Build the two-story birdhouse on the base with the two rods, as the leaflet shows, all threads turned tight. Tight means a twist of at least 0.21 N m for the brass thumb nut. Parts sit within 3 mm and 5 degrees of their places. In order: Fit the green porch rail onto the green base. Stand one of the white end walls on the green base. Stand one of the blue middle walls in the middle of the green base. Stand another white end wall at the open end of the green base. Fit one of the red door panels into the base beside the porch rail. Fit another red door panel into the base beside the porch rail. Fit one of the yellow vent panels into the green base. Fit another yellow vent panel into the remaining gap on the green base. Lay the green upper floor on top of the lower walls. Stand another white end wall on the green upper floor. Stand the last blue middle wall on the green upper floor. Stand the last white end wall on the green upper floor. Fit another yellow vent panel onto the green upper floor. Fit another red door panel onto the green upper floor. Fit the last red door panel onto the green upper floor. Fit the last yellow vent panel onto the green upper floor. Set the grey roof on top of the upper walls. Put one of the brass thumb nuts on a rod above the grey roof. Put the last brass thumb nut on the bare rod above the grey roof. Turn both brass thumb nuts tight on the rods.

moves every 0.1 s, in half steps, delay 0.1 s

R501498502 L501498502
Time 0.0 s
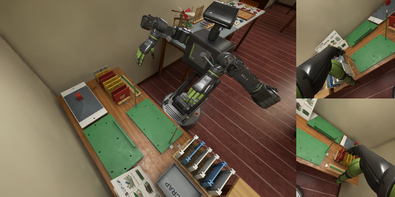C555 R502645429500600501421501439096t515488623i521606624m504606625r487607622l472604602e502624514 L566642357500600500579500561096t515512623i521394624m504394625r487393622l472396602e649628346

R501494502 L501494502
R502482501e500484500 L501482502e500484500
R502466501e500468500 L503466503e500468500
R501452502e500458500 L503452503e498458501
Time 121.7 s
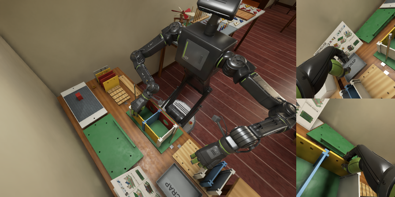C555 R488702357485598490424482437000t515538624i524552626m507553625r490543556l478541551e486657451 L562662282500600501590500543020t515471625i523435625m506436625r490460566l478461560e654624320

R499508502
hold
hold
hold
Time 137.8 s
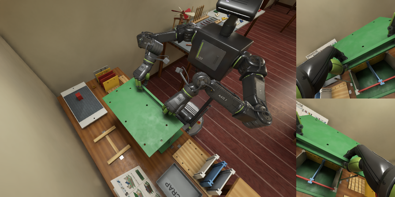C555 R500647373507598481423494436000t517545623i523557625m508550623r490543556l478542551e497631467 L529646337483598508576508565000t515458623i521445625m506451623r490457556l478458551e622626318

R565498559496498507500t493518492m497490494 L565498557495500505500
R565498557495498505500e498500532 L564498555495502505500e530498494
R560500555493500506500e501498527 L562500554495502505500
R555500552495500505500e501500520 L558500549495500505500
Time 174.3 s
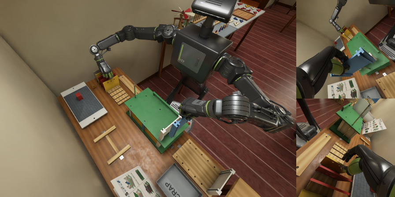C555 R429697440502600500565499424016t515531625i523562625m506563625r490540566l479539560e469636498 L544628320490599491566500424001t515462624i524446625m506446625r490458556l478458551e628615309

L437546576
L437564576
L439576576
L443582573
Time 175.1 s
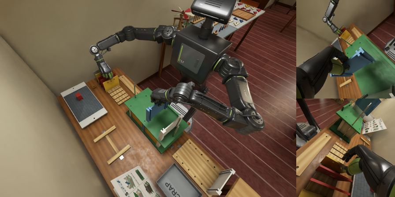C555 R429698440502600500565499424016t515531625i523562625m506563625r490540566l479539560e469637498 L517655350491599491565499424001t515462624i524446625m506446625r490458556l478458551e605623309

L490536515
L496518507
L501506504
L502502501
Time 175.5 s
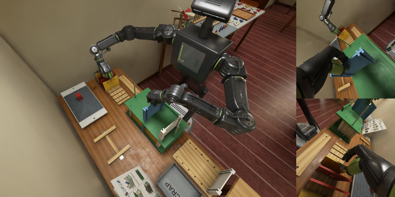C555 R429697440502600500565498424016t515531625i523562625m506563625r490540566l479539560e469636498 L513663355490599491565500424001t515462624i524446625m506446625r490458556l478458551e601626310

hold
hold
hold
hold
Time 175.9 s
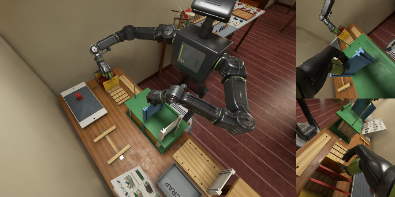C555 R429697440502600500565498424016t515531625i523562625m506563625r490540566l479539560e469636498 L513664355490599491565500424001t515462624i524446625m506446625r490458556l478458551e601627310

hold
L506498498
hold
hold
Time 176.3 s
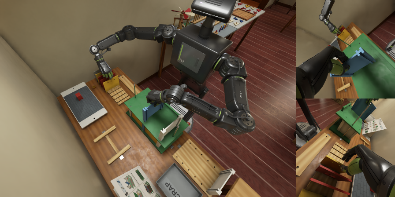C555 R429697440502600500565498424016t515531625i523562625m506563625r490540566l479539560e469636498 L513664355490599491565500424001t515462624i524446625m506446625r490458556l478458551e601627310

hold
L504504499501500502500
L505510497503500503500
L505512497503502503500
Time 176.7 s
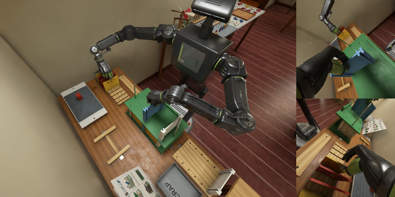C555 R429697440502600500565498424016t515531625i523562625m506563625r490540566l479539560e469636498 L513664355490599491565500424001t515462624i524446625m506446625r490458556l478458551e601627310

L503508497503502503500
L504504499
hold
hold
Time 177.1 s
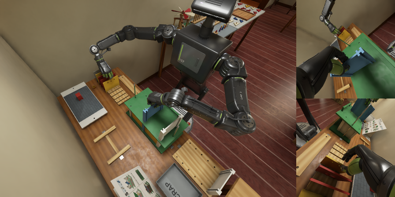C555 R429697440502600500565498424016t515531625i523562625m506563625r490540566l479539560e469636498 L514667354487599493565503424001t515462624i524446625m506446625r490458556l478458551e603630310

hold
hold
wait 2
L500500500
L500502500501500502500
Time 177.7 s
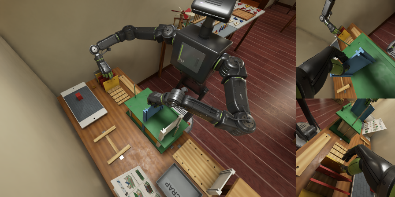C555 R429697440502600500565498424016t515531625i523562625m506563625r490540566l479539560e469636498 L514667354487599493565503424001t515462624i524446625m506446625r490458556l478458551e603630310

L501504502
L502504501
L502504501
L504506499
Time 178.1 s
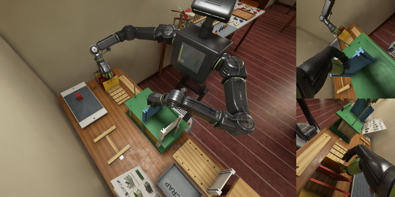C555 R429697440502600500565498424016t515531625i523562625m506563625r490540566l479539560e469636498 L513668354487599493565503424001t515462624i524446625m506446625r490458556l478458551e603630310

L504508499
L504508501
L502504501
hold
